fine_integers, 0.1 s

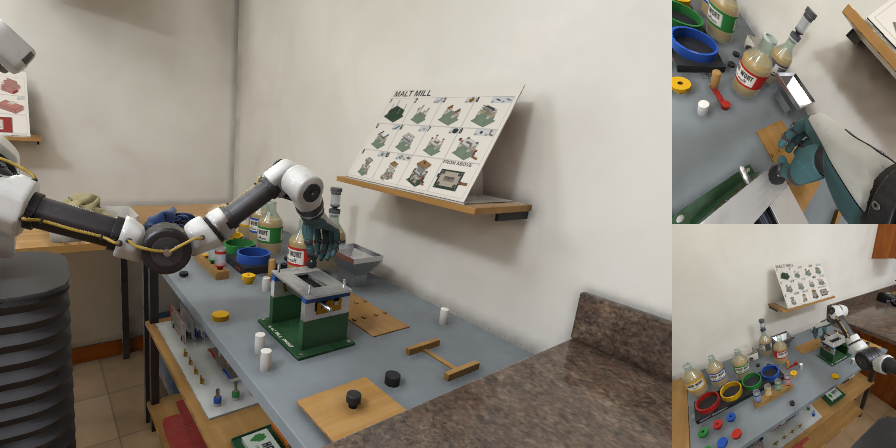R 695 -268 155, 2 1 -100, 86 51 2, 13, tips 13 42 119, 21 70 125, 4 69 125, -13 71 122, -27 72 109. Base. Camera 141 -1122 471, 57 79 -22, 82 -57 8
69540,-26804,15517,15443,27242,299,1266,1331,4184,11906,2126,6958,12520,429,6942,12470,-1253,7055,12178,-2725,7237,10947,0,0,0

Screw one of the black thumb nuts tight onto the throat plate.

69344,-27448,14954,15679,27236,-10,6463,1431,-916,12206,2126,7258,12520,429,7242,12470,-1253,7255,12178,-2725,7437,10947,-3,-2,-3
